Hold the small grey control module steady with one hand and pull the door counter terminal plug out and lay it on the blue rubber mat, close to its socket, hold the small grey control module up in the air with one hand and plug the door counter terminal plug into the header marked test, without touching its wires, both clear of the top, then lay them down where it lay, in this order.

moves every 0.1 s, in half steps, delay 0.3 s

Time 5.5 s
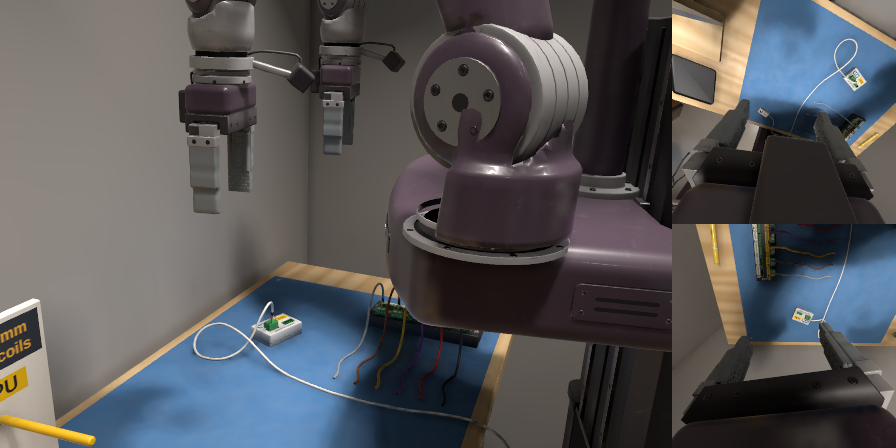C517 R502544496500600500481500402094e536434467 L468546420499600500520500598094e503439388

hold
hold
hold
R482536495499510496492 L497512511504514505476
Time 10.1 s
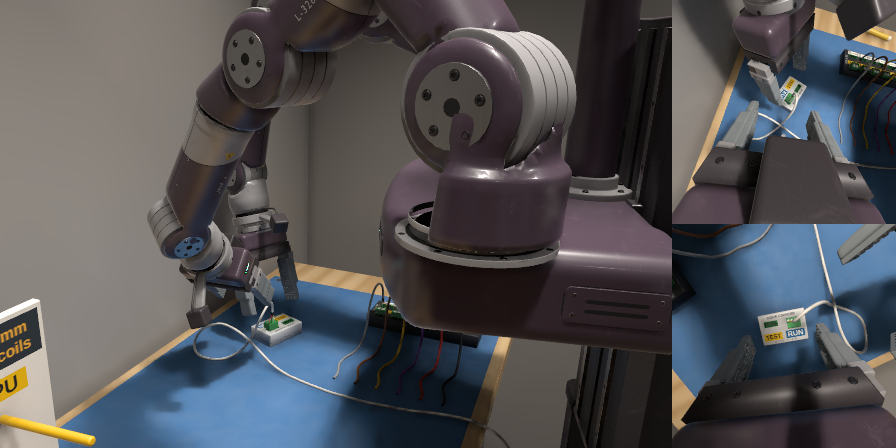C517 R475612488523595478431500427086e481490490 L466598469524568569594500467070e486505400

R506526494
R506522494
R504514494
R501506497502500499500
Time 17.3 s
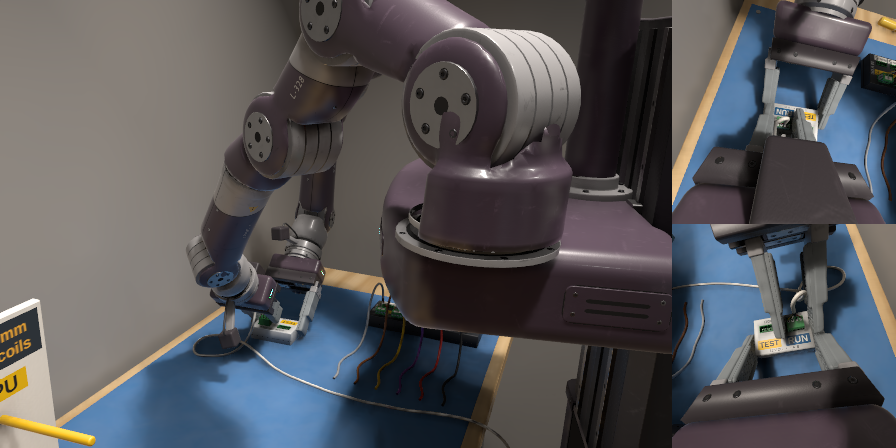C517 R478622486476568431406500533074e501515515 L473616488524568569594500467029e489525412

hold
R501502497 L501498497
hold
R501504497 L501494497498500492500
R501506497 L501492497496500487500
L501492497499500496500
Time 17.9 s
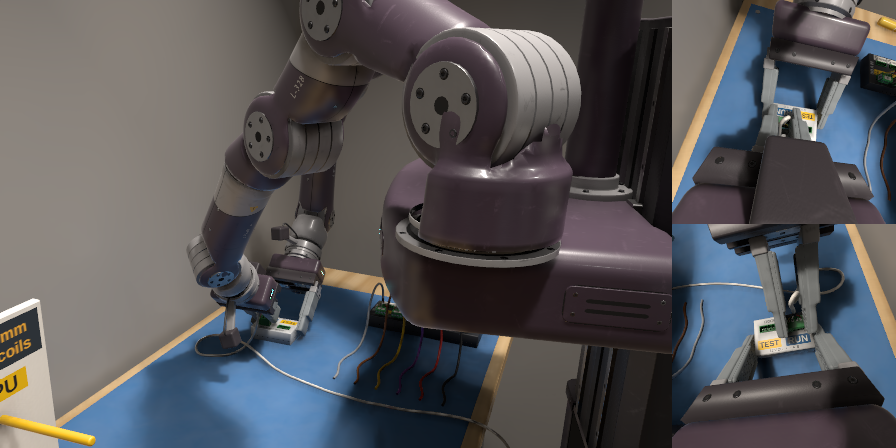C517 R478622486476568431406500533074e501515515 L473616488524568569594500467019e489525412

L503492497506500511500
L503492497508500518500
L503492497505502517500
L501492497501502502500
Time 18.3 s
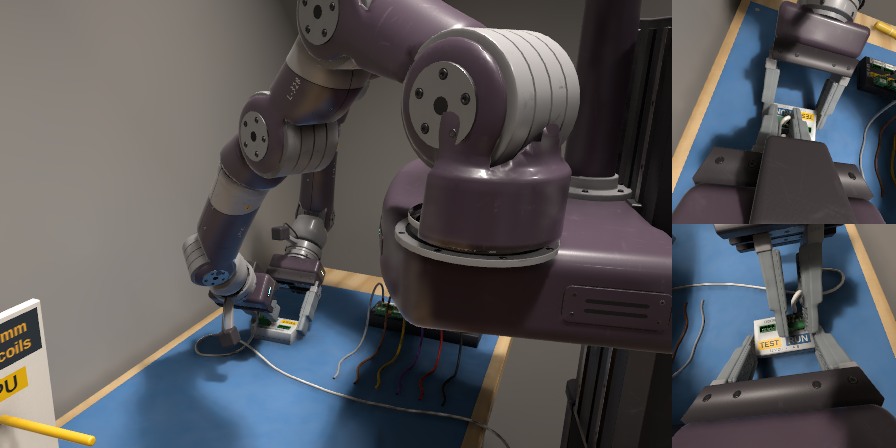C517 R478622486476567430406500533074e501515515 L473615488525568569594499467019e488525412

L499492498496500489500
L499492498494500481500
L499492498495500483500
L501492497501500497500
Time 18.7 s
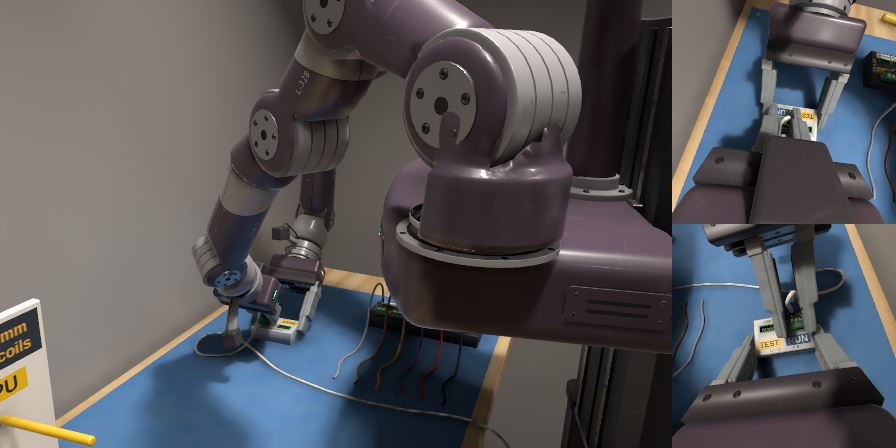C517 R478622486476567430406500533074e501515515 L473615488522568569594503467019e490524411

L503492497506500513500
L503492497508500518500e515486495
L503492497505502517500e513490496
L501492497501502504500e500496500
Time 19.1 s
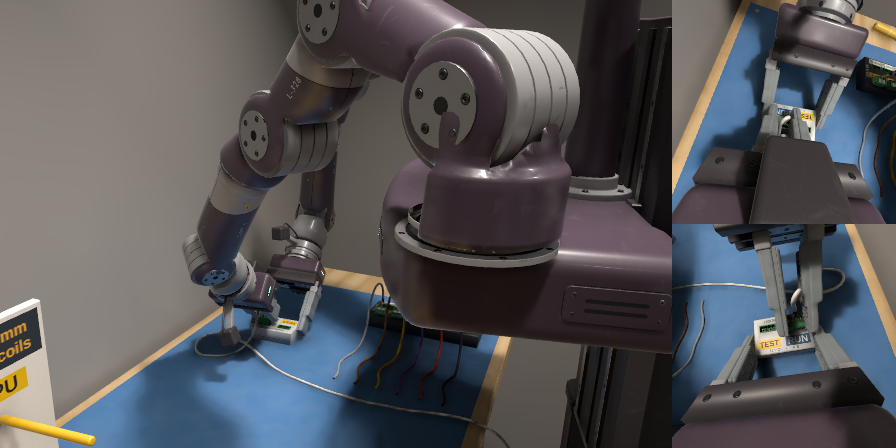C517 R478622486476567430406500533074e501515515 L473615488525568569594499467019e489524412

L499492498496500489500
L499492498494500481500
L499492498495500483500
L501492497501500497500
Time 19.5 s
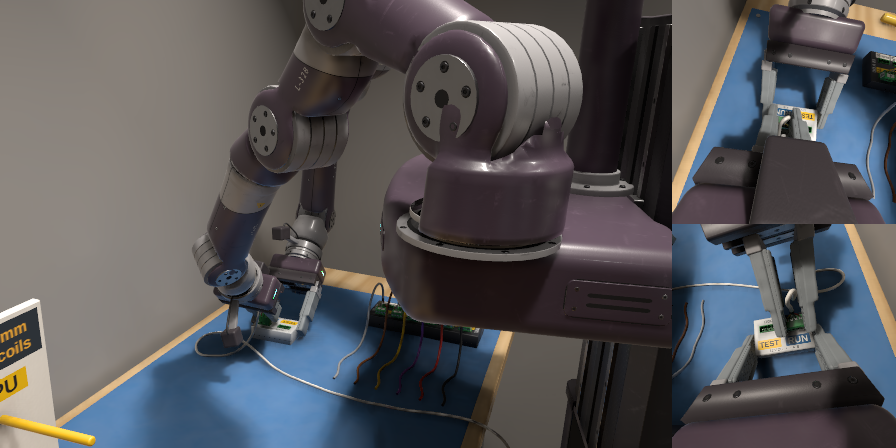C517 R478622486475567430406500533074e501515515 L473615488523569569594501466019e489523412

L503492497506500511500
L503492497508500518500
L503492497507500517500
L501492497501500502500
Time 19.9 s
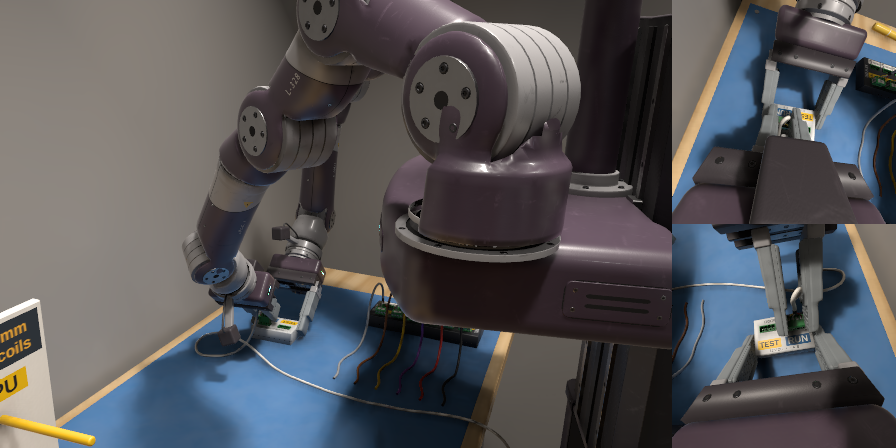C517 R478622486476567430406500533074e501515515 L473615488526568568594497467019e487524413

L499494498496502487500
L499496498494500481500
L499500498495500483500
L499500498499500498500
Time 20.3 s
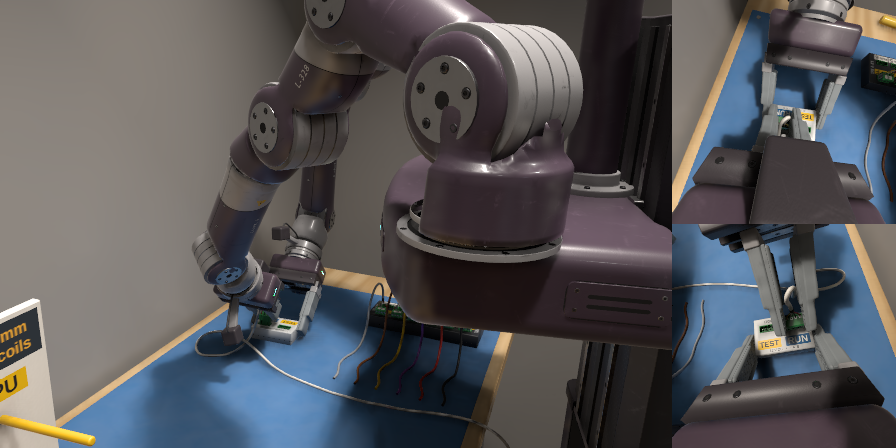C517 R478622486476567430406500533074e501515515 L473613488524568569594501466019e489522412

L501498497504500513500
R499504496 L503498497506500519500
L503498497505500517500
L501498497501500502500
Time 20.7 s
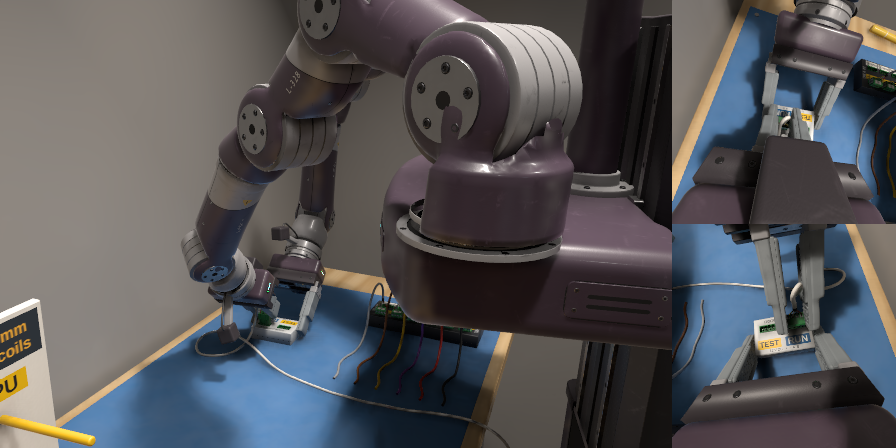C517 R478622486476568430406500533074e501515515 L473613488527568568594497466019e487523413

L499496498496500489500
R499502498
L501496497499500496500
hold
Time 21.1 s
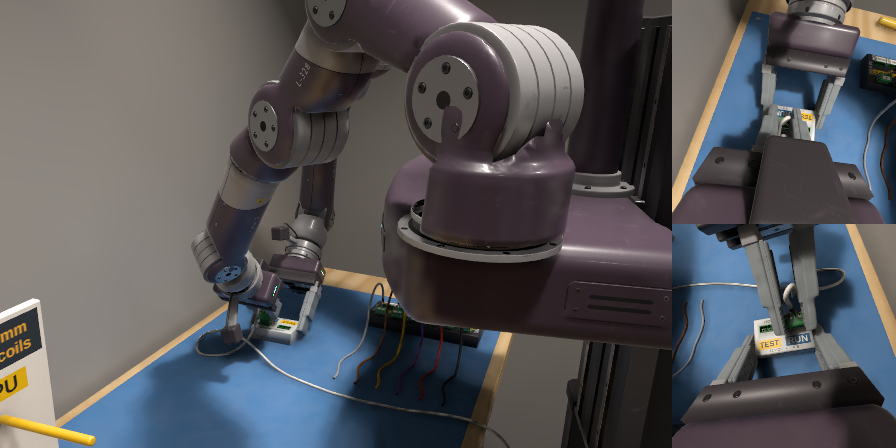C517 R478622486476568431406500533074e501515515 L473613488523568570594503466019e490522412

hold
L504484494499506503500
R499500496 L509472489496512508500
L517478480492520513500
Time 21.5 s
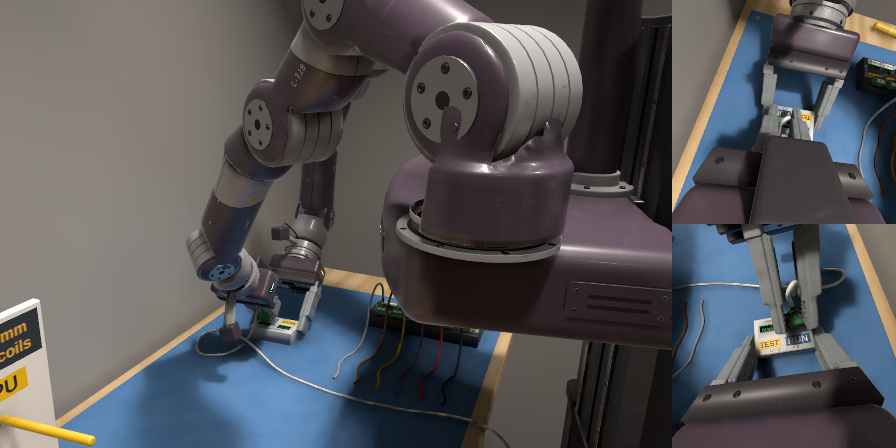C517 R478622486476568431406500533074e501515515 L473613488525568569594500466019e488522412

L523492474488526516500
R501500497 L524500471487530517500
L524502469487532517500
L524500469487532517500
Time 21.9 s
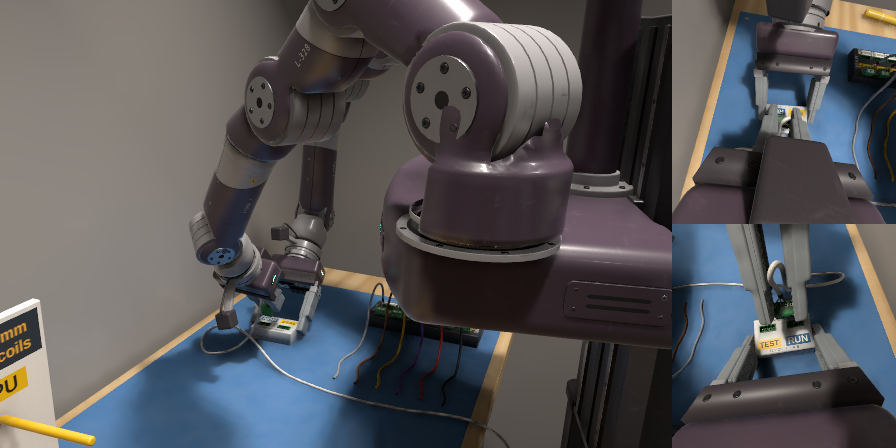C517 R478622486476568431406500533074e501515515 L475609485527573563590505456019e489516412

L524500469487532519500
L524504471485532519500
L523506474485530519500
L518508477487530519500
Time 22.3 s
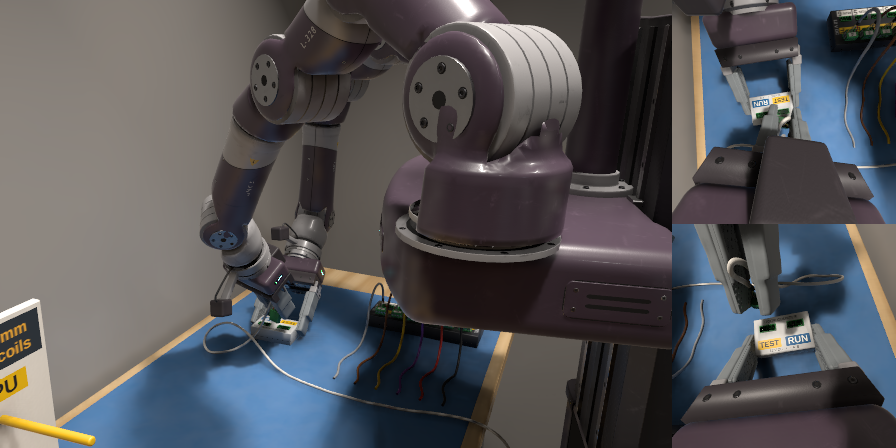C517 R478622486476568431406500533074e501515515 L481609479529583548574511434019e491509414

L515510481487532517500
L514512485487532517500
L516512484487530519500
L513510483487530519500
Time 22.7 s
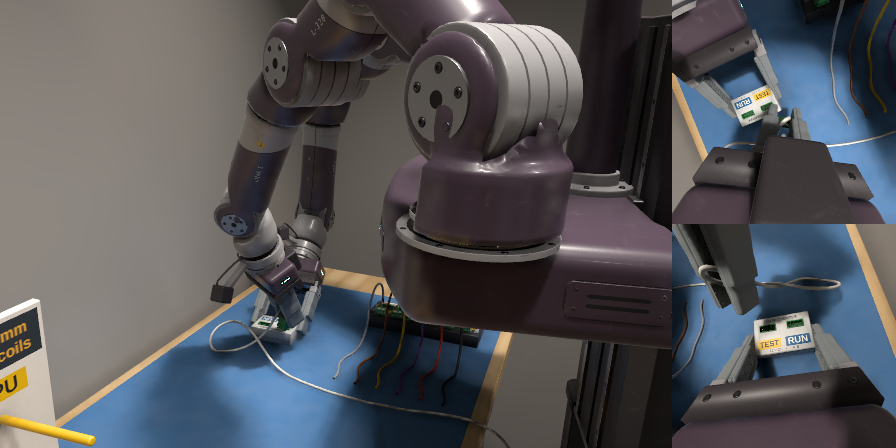C517 R478622486476568431406500533074e501515515 L484611475527590534558513420019e493507416

L512510484487530519500
L513512483487530519500
L514512485487530519500
L512510486487530519500
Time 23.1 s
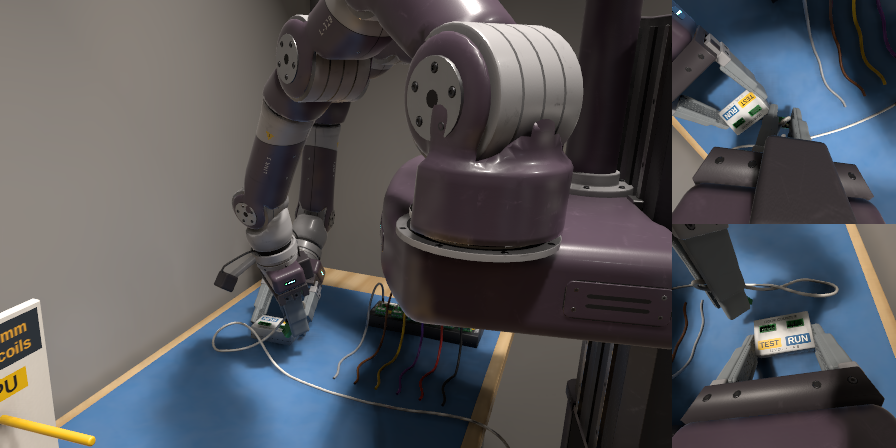C517 R478622486476568431406500533074e501515515 L487614471520596517533510406019e497506422

L510510486489528518500
L510516486490524516500
L509522489491520511500
L504522494
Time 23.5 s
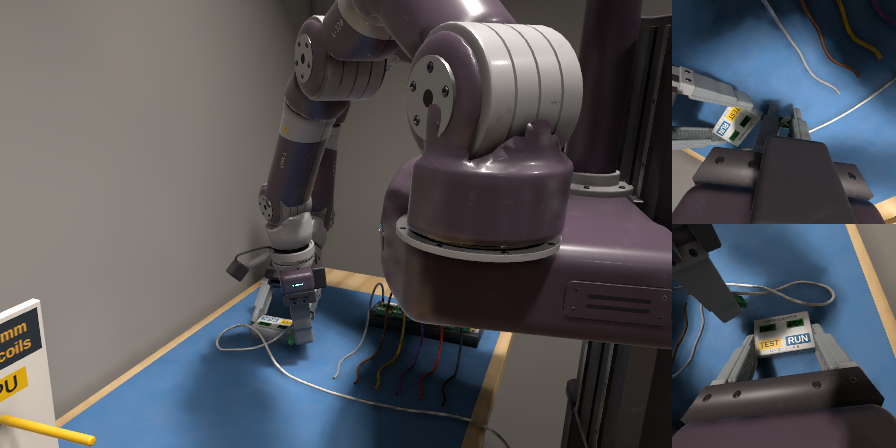C517 R478622486476568431406500533074e501515515 L489617469510599506513505401019e501506425

L503520495499504503500
L501510497
hold
hold
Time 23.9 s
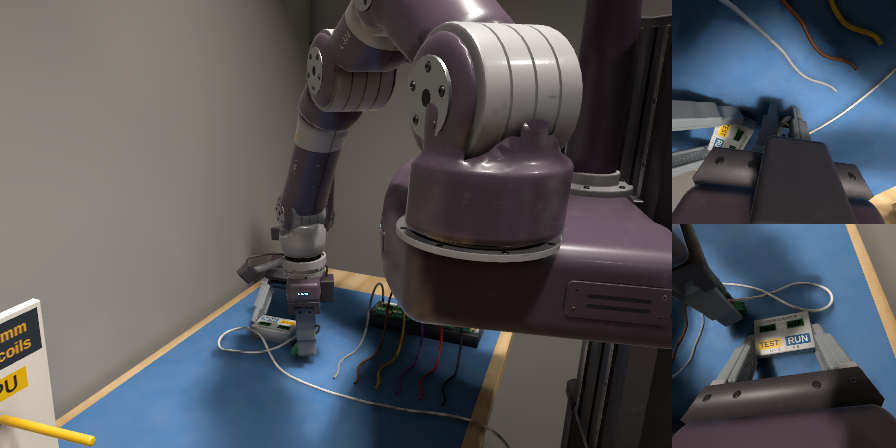C517 R478622486476568431406500533074e501515515 L490621468504600500501500400019e504509427

L501498497500498500527
hold
hold
hold
hold
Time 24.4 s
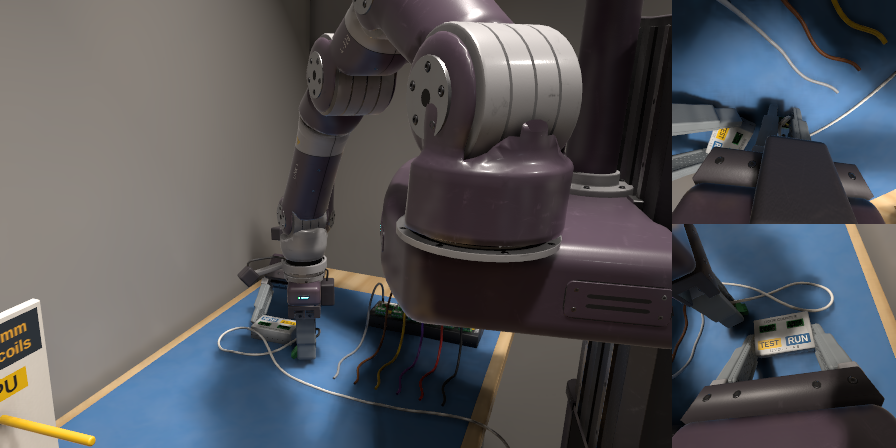C517 R478622486476568431406500533074e501515515 L490622467503600500501500400027e504510427

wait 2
L502486499
L501472497
L499468498
L499472498
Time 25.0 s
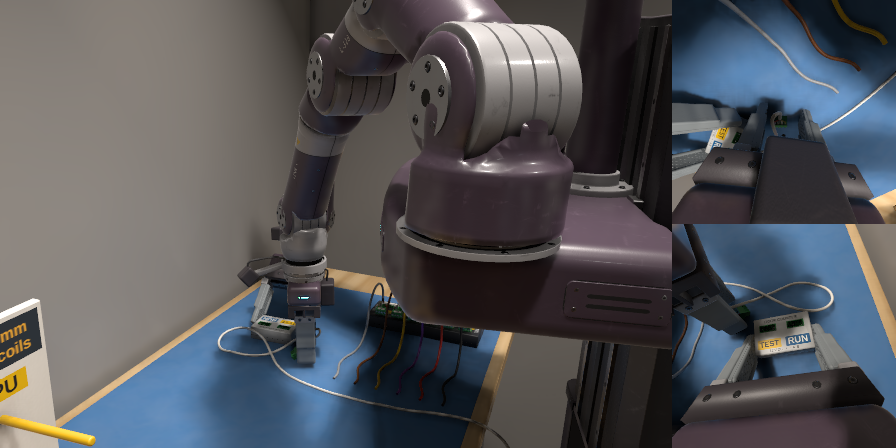C517 R478622486476568431406500533074e501515515 L490622467504600500501500400046e504510427

L501482497
L501490497
hold
hold
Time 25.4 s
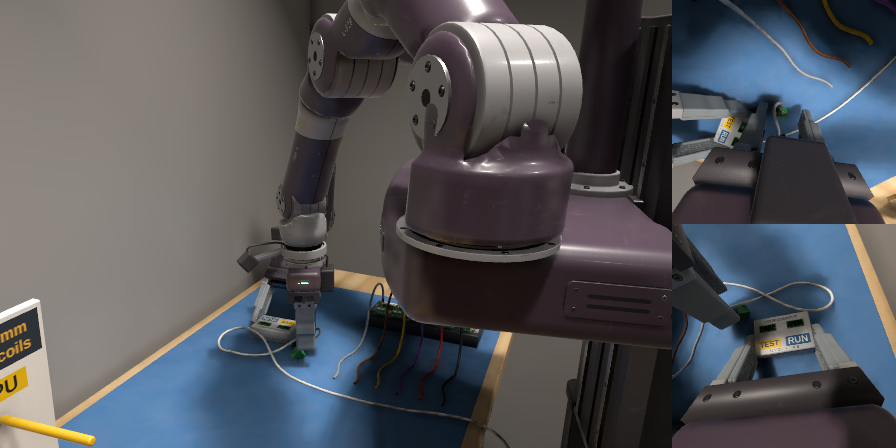C517 R478622486476568431406500533074e501515515 L490616468503600500501500400046e504505427

hold
L503504503501488508492
L504510507499476515500
L504518505498478513500
L503526501499486509500
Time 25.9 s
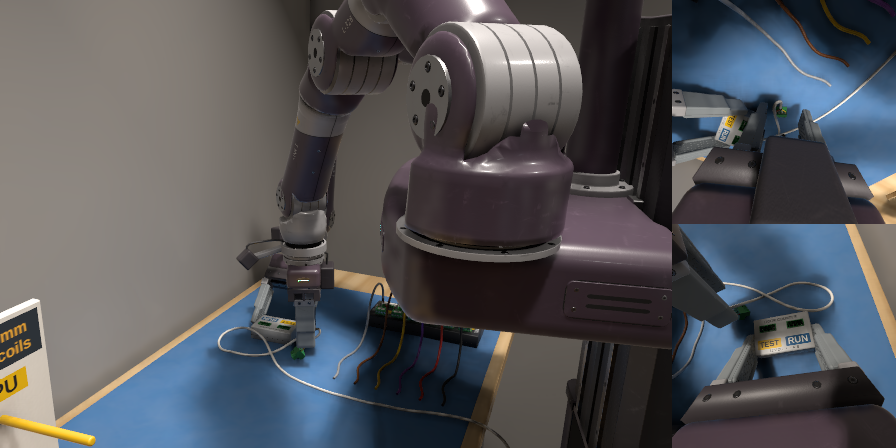C517 R478622486476568431406500533074e501515515 L490616467503600500501500400046e504504426

L499524498500492506500
L501520497
L501512497
L499506498
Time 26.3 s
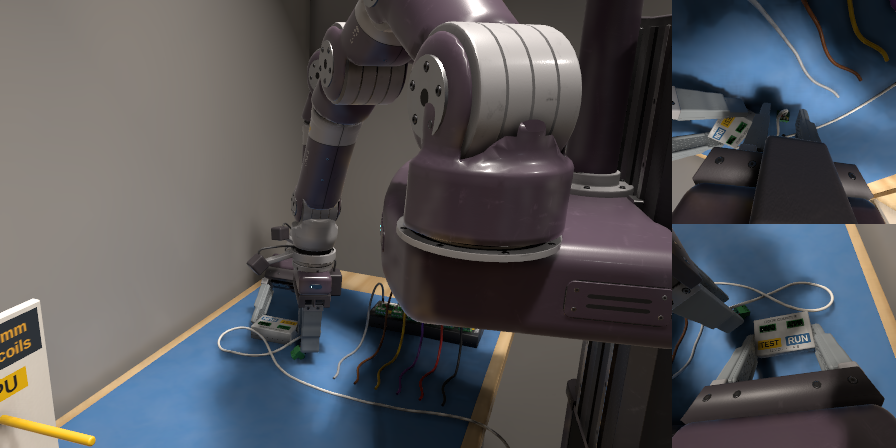C517 R478622486476568431406500533074e501515515 L491620469495600498516499401038e507508428

L501502497
hold
hold
hold
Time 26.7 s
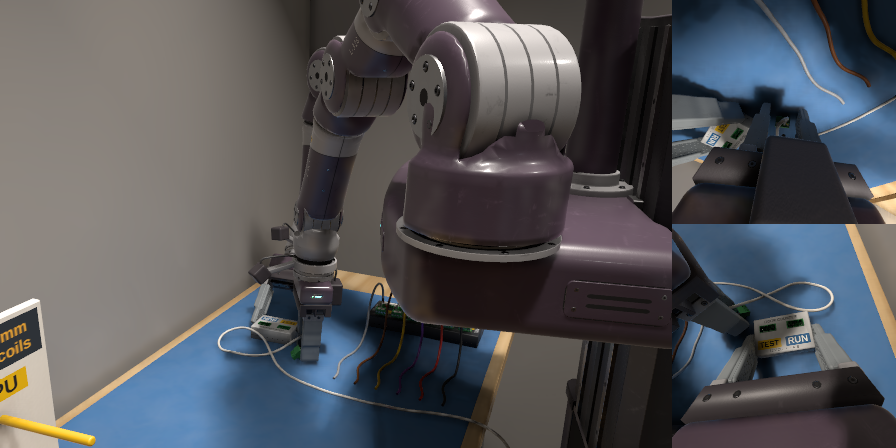C517 R478622486476568431406500533074e501515515 L490623469494600498517499401038e508511429

L501498497500500500462
hold
hold
hold
hold
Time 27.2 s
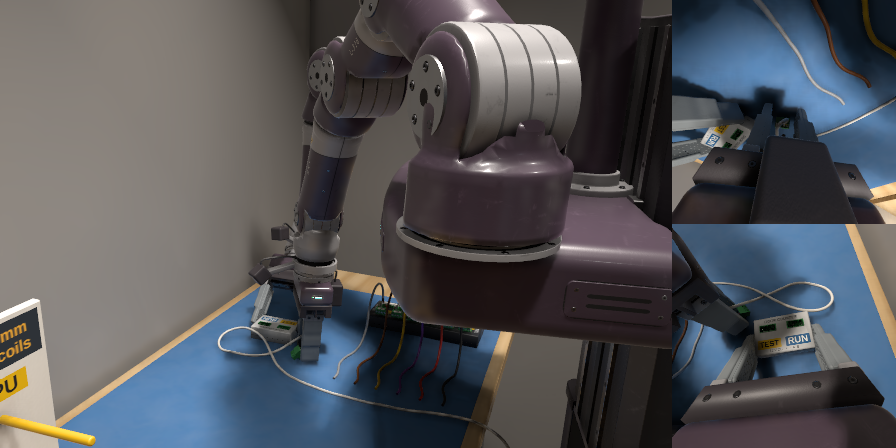C517 R478622486476568431406500533074e501515515 L491623469494600498517499401019e508511429

hold
L499484498501498497500
L500458500503496495500
L500448500505492490500
L500456500509484482500
L500464500514480477500
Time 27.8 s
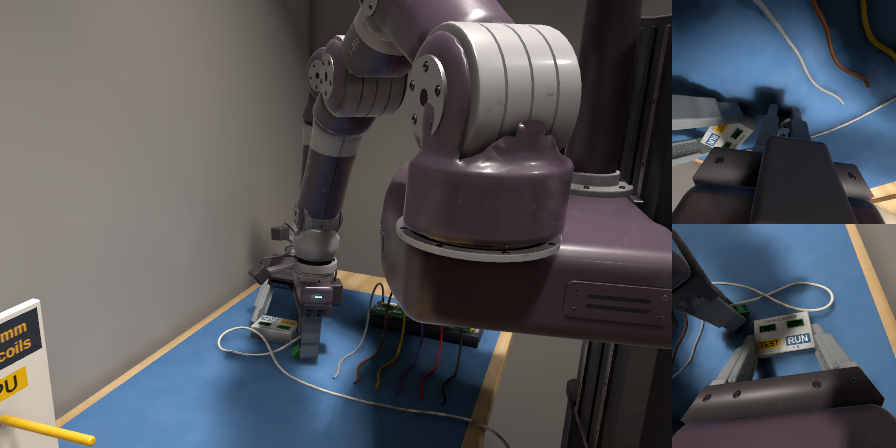C517 R478622486476568431406500533074e501515515 L490621469495600499518500402019e507507428

L498466501515478476500
R501498497 L496468501515478476500
R499494498500504500500 L497468503515478476500
R499488498500506500500 L499468503515478476500
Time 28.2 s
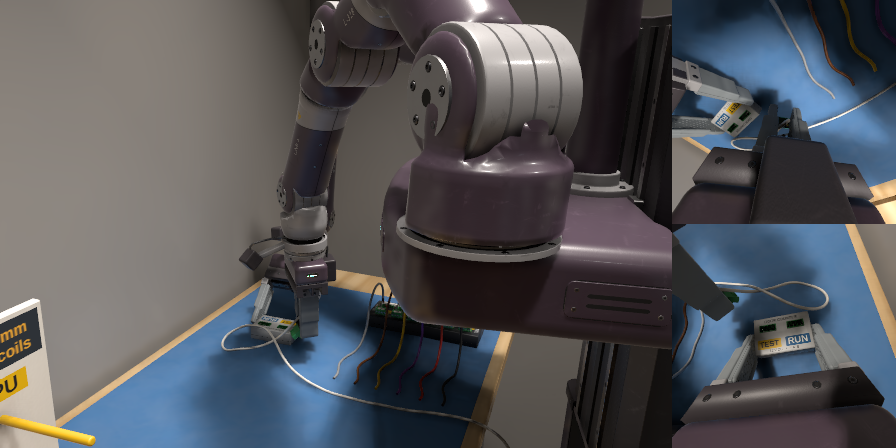C517 R478622486476568431406500533074e501515515 L490612469507599508530505405019e502499424

R499480498501508502500 L499466503515478476500
R499476498499512503500 L497466503515478476500
R499472498498514501500 L494468506515478476500
R498470501498516501500 L490474514515478476500
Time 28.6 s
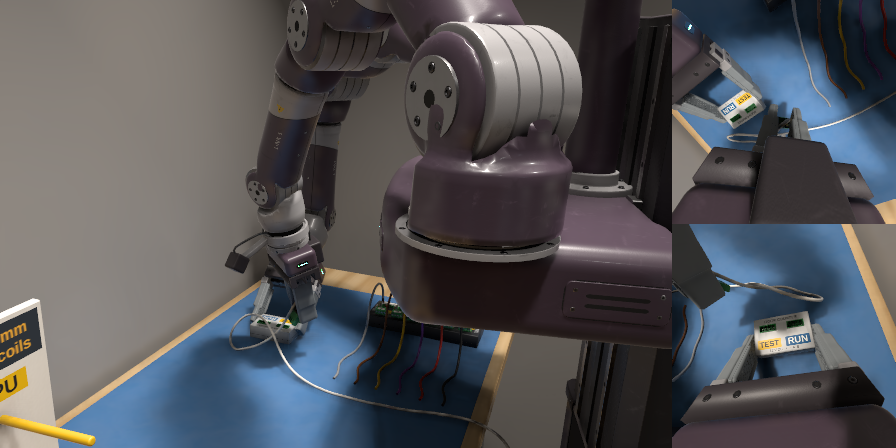C517 R477621486474568431407500536074e501513515 L489606470520596520545509411019e499497420

R498472501496516501500 L488480521515480476500
R497472499496514501500 L482486529517480476500
R499474498498512501500 L477490535517478476500
R499480498498510501500 L476492537515476476500
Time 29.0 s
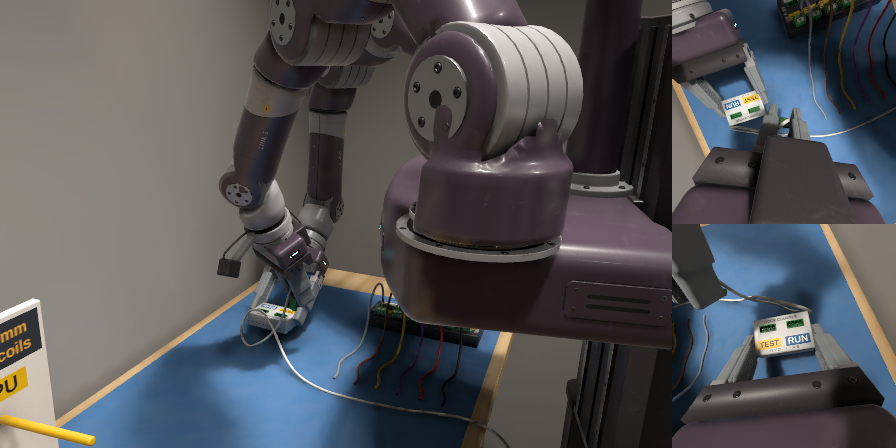C517 R477615486466567434411500545074e503508515 L488600472532588535561509421019e495496414

R499486498498508501500 L477494539516478478500
R501490497 L477496535515480481500
L483502526512482484500
L489504518509488489500
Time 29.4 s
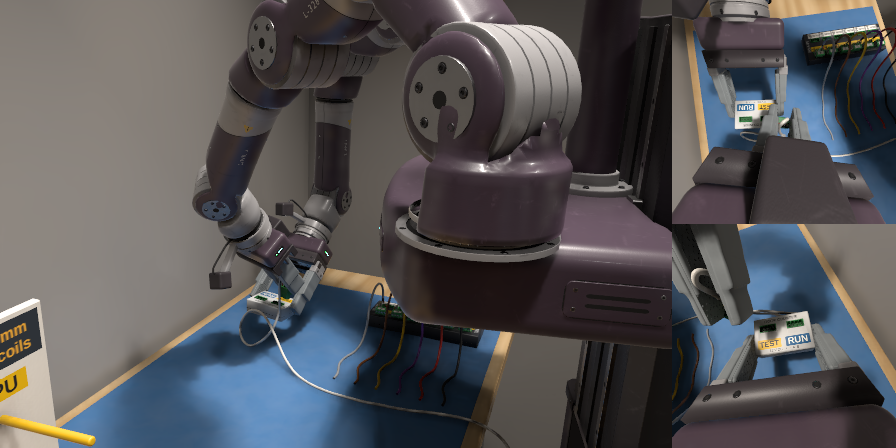C517 R476610487460566436416500554074e505503516 L483597480540577550574505433019e489503413

L495502510506492494500
L499500503503496497500
L500500500501498497500
hold
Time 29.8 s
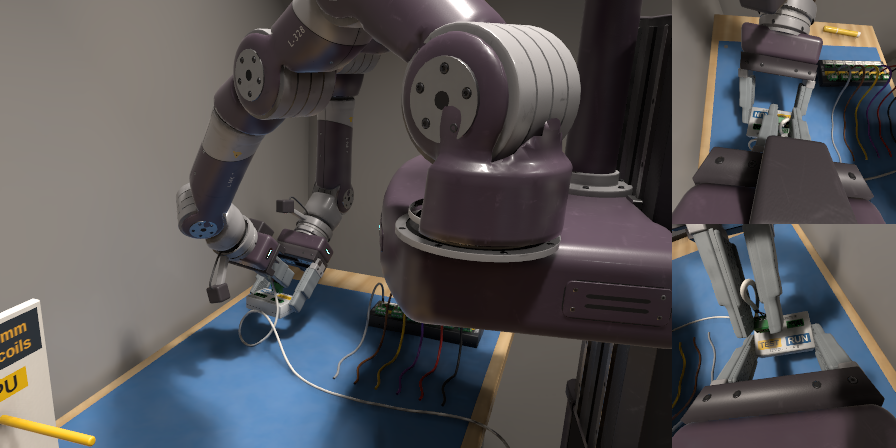C517 R476609487459566437417501555074e506503516 L479598487543566562582500443019e486511413

hold
hold
L504502492494500502500
L506504487489502504500
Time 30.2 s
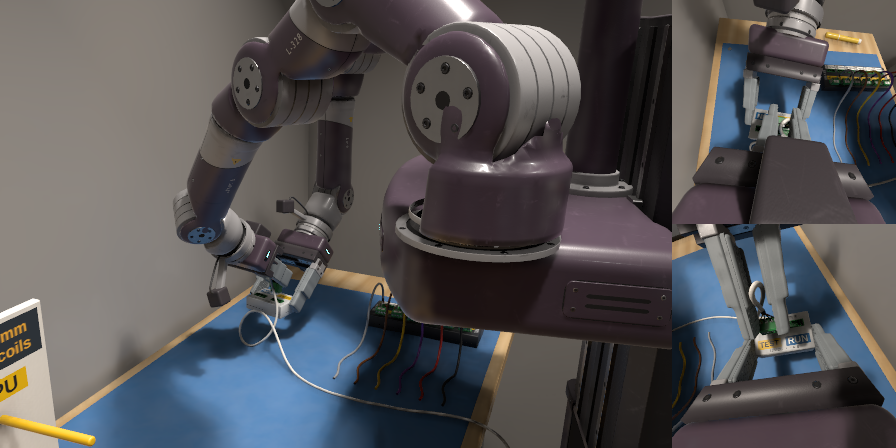C517 R476609487459566437417501555074e506503516 L478598487543564563583499445019e486512413

L506506487487502506500
L505508490489500504500
L504506492
L503502495498502501500
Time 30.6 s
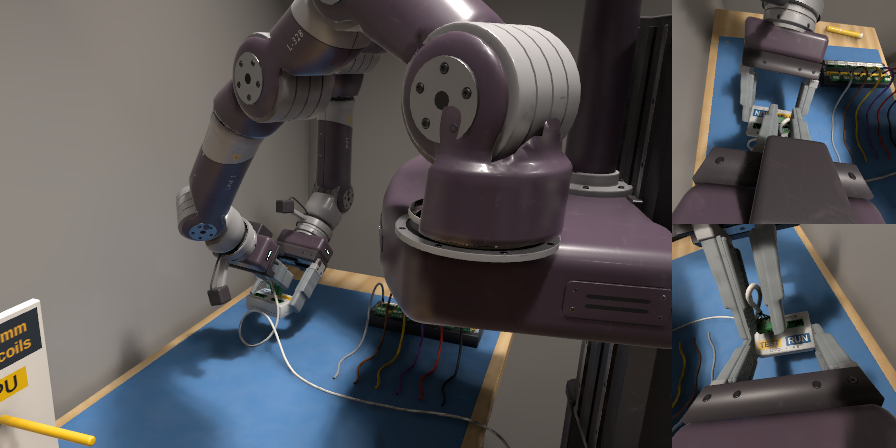C517 R476609487459566437417501555074e506503516 L479599486542568560583498444019e486510414

hold
hold
L503500497
L503502497
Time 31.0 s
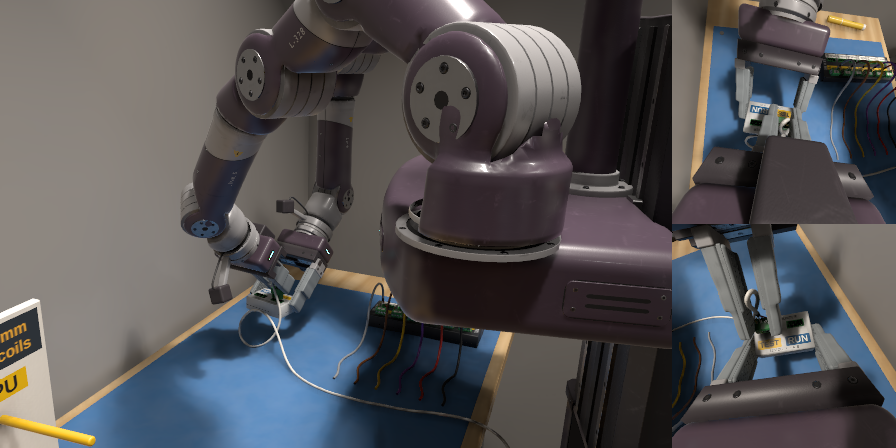C517 R476609487459566437417501555074e506503516 L479600485541571556583497444019e486509415

L503504497
L501504497
L501504497
L501506497
L501506497496500493500
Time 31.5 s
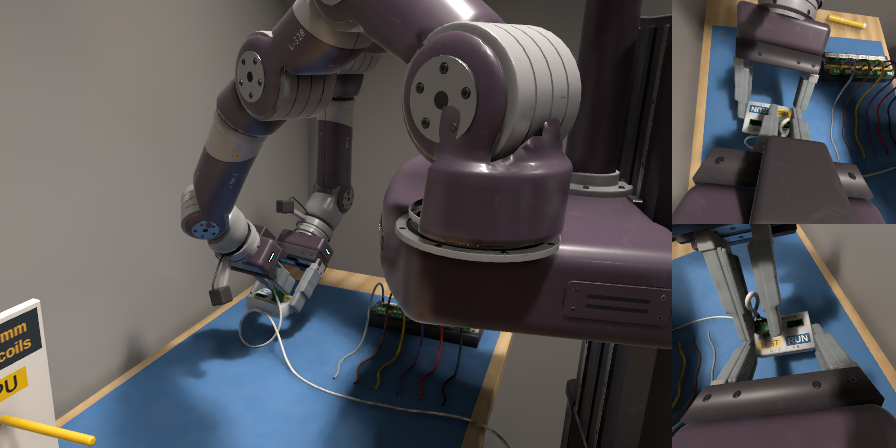C517 R476609487459566437417500555074e506503516 L480601485541571556583497444019e486510415

L501506497492498488500
L501506497497500499500
L503506497506500511500
L504504494510500518500
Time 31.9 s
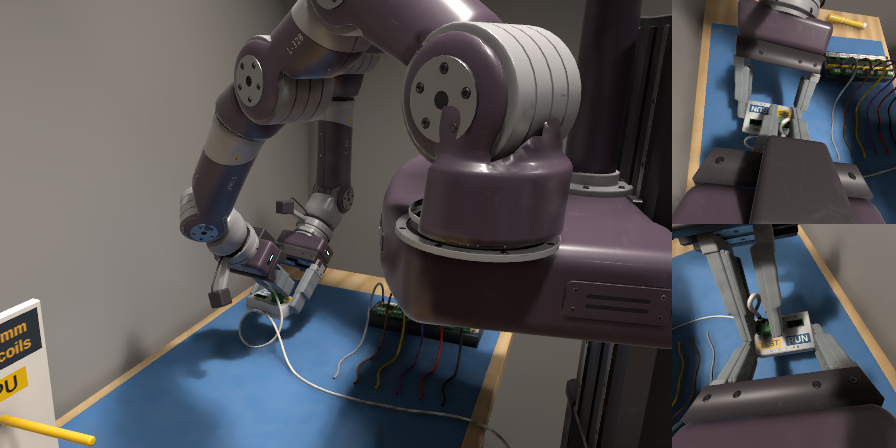C517 R476610487459566437417500555074e506503515 L479602485543571556582494444019e486511415

R503492497 L506504494509500516500
L503504497501500504500
L501506497493500490500
L499506498489500485500
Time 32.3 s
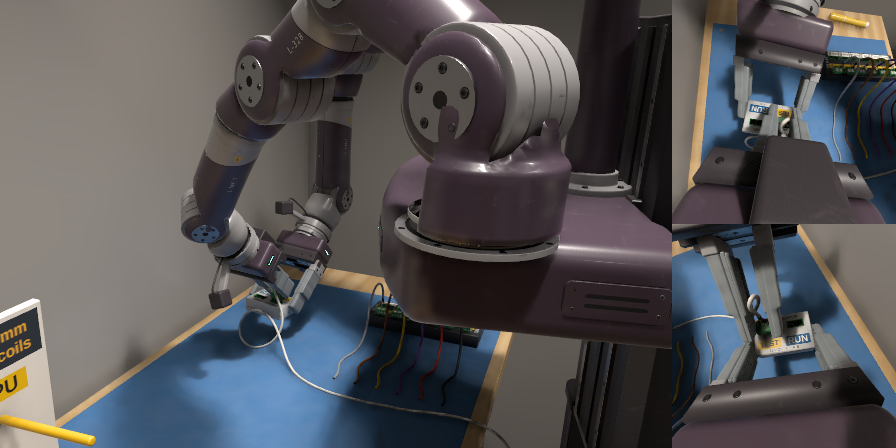C517 R476610487459566437417500555074e506503515 L479602485539571558583501444019e488510414

L501506497489500487500
L503504497497500497500
L504504494507500508500
hold
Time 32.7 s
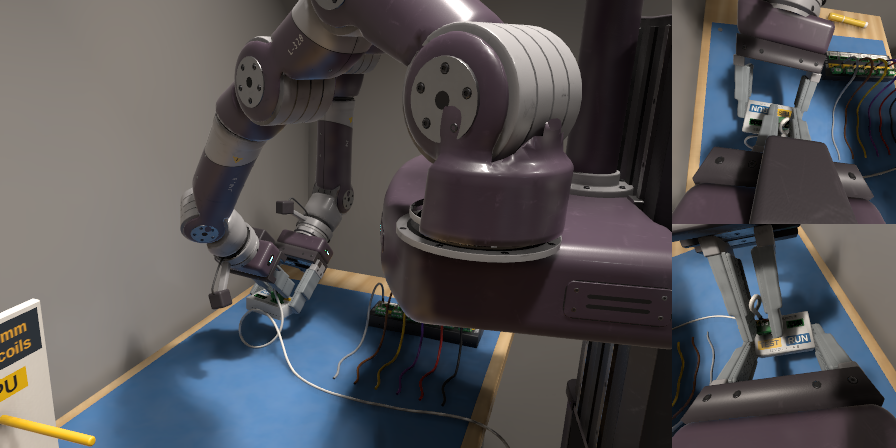C517 R476610487459566438417500555074e506503515 L479602485543571556583494444019e486512415

L504504494501500504500
hold
hold
R502494499496500501500 L503508497505500509500
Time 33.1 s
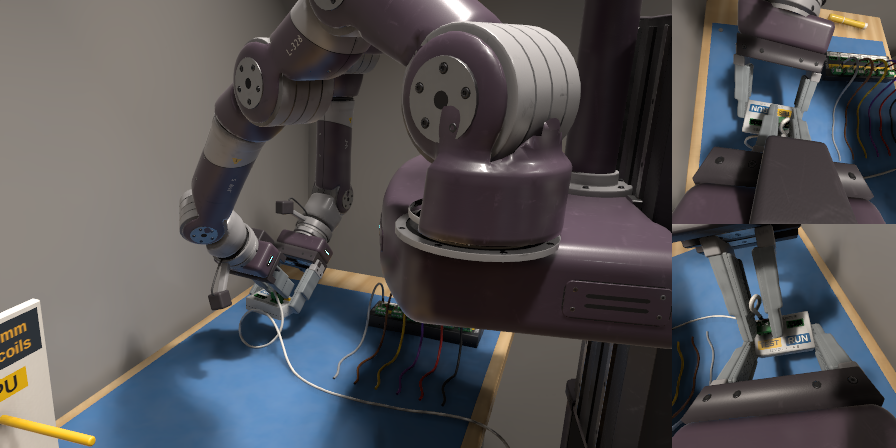C517 R476610486459566437417500555074e506503515 L479602485542571557583496444019e486512415

R501494497494500502500 L504512494509500514500
L504512494501500504500
L503510497491500490500
L501510497486500483500
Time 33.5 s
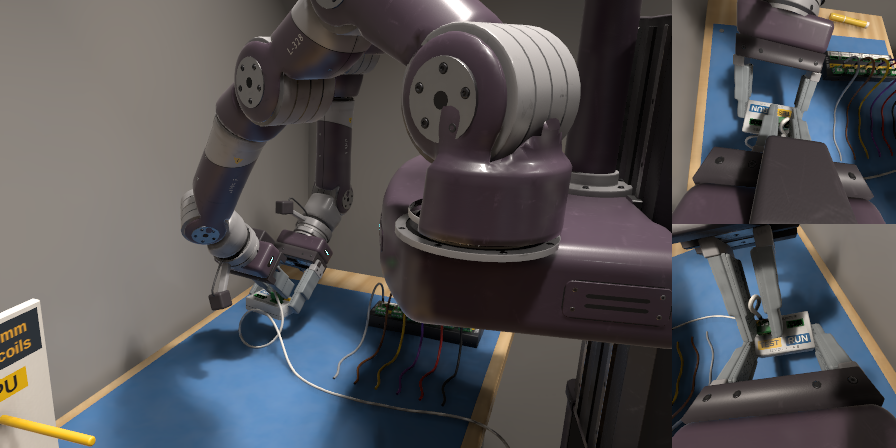C517 R476610487459566437416500555074e506503516 L479603485539571559583501444019e488511414

L501510497489500487500
L505510496497500499500
L506508494506500511500
L508508493511500515500
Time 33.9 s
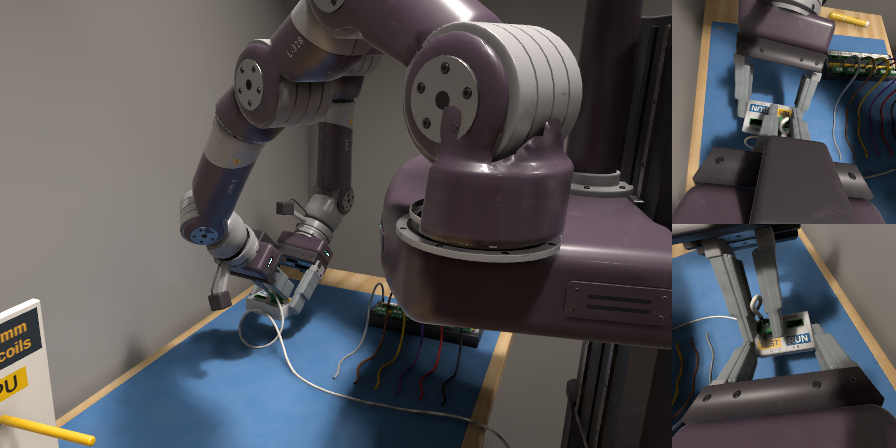C517 R476610486458565437417500555074e506504516 L479603485543571556583494444019e485512415

L506508494509502516500
L505508496499502504500
L501510497493500490500
L501510497488500483500
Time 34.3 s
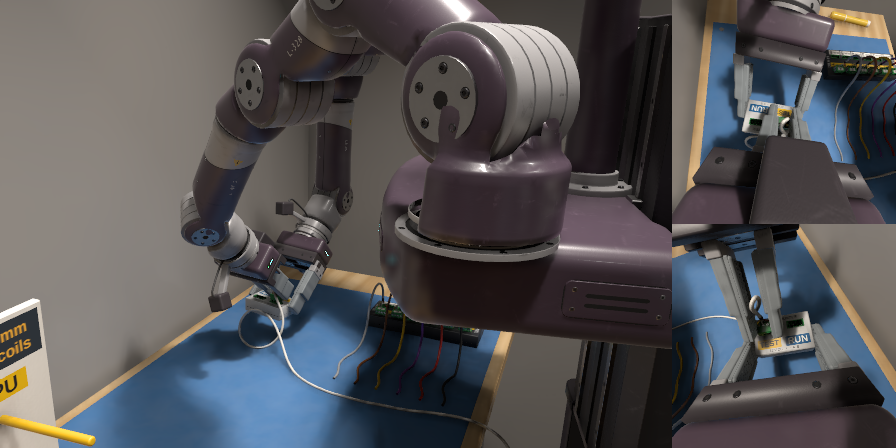C517 R476610487459565437416500555074e506504516 L479603485540571558583499444019e487512414

L503508497489500487500
L505508496497500499500
L507508496506500511500
L506508494509500516500
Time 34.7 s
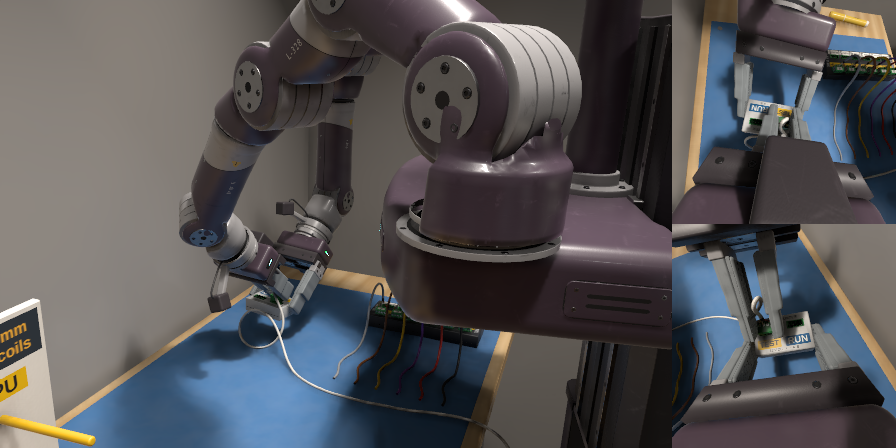C517 R476610486458565437417500555074e506504516 L479603485543571556583494444019e485513415

L506508494509500514500
L505508496501500504500
L501508497493500492500
L501508497489500485500
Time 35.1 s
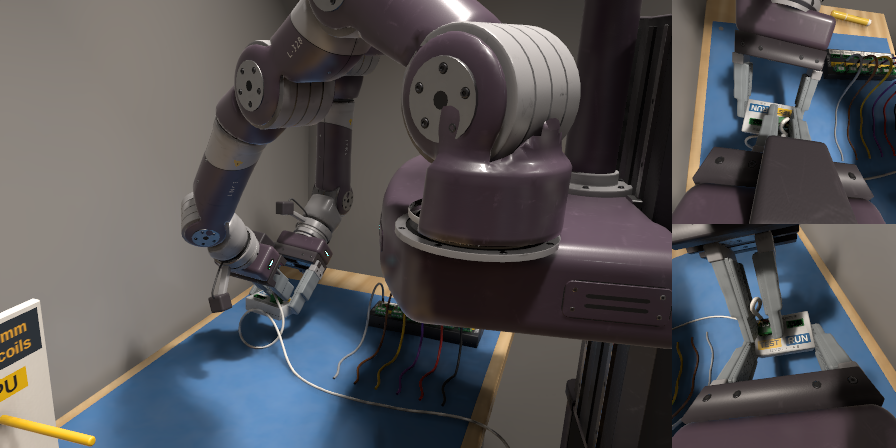C517 R476610487458565437417500555074e506503516 L479604485540571558583499444019e487512414

L501508497489500485500
L505508496497500497500
R505492496499500503500 L507508496506500511500
L506508494509500516500
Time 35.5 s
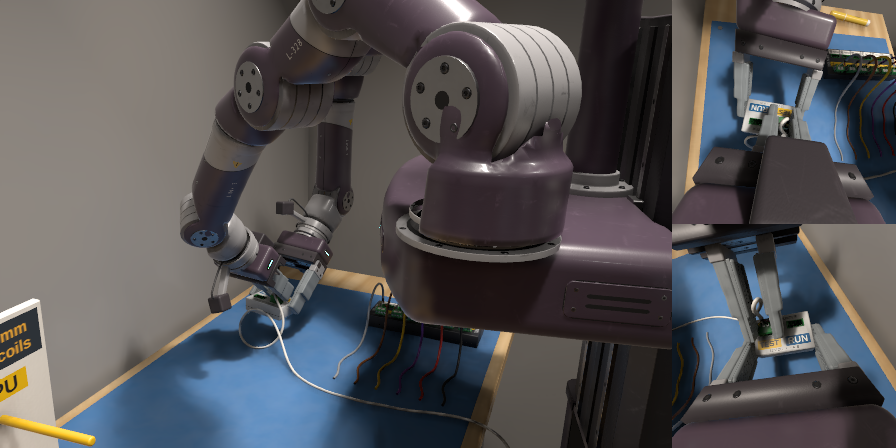C517 R476610487458565437417501555074e506504516 L479604485542571556583495444019e486513415

L506506494509500516500
L503506497502500506500
L502506499494500494500
L500506500489500487500
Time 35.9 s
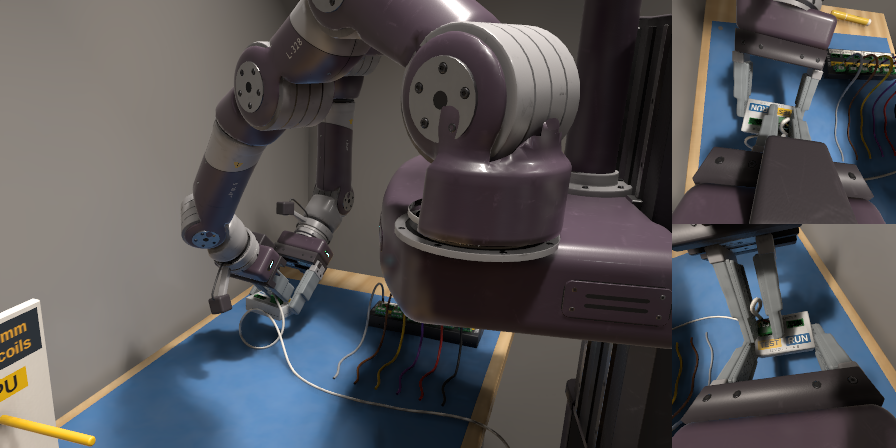C517 R476610487458565437417500555074e506503516 L479604485540571558583499444019e487512414

L501506497492500488500
L503506497500500500500
R503492497 L505506496506500511500
L505506496501500504500
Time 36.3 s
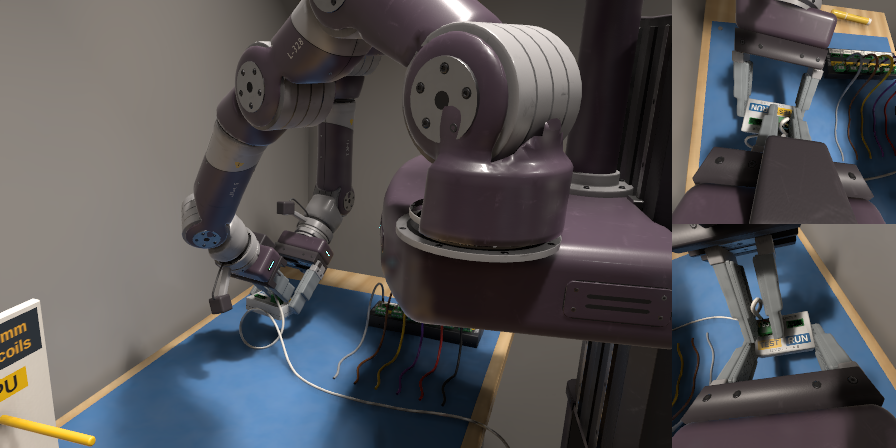C517 R476610487458565437417500556074e506504516 L479604485542571556583496444019e486513415

L503506497494500496500
L501506497497500499500
L503506497501500504500
hold
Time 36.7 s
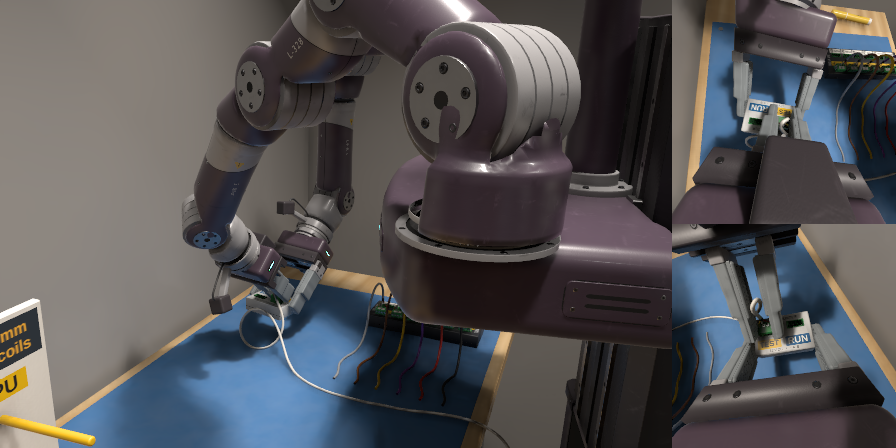C517 R476610487458565437417500556074e506503516 L479604485541571557583498444019e486513415

L505504496500500500500
L503502497
L501498497
R501494497500500500500 L501494497
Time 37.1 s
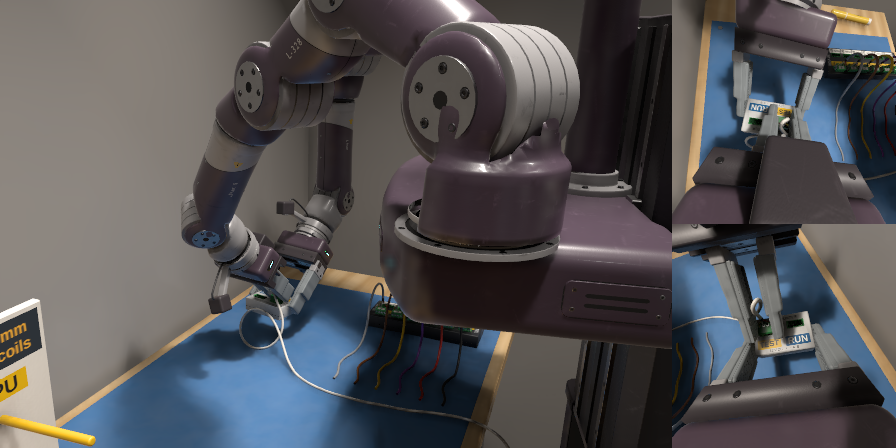C517 R476610487458565437417500556074e506503516 L479604485541571557583498444019e486513415

L504492499
R502496499502498499500 L504492499
hold
R501500497500500500500 L501498497
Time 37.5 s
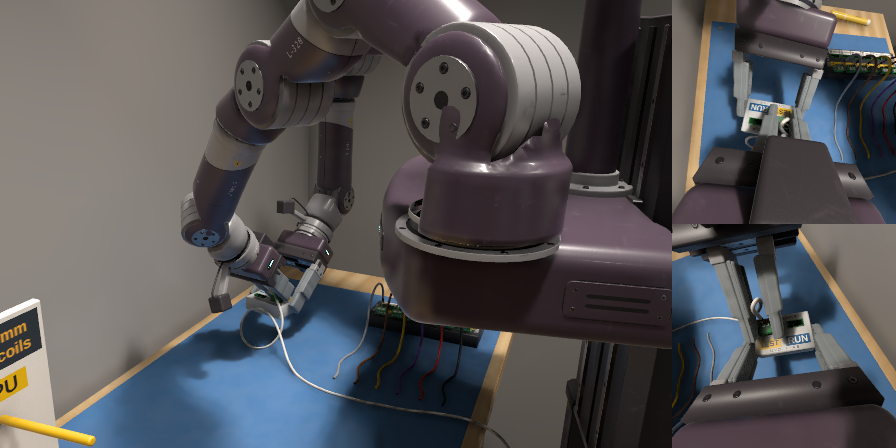C517 R476609486458565437417500556074e506503516 L479603485541571557583497444019e486512415

R501502497498500501500 L501502497
hold
R501498497
hold
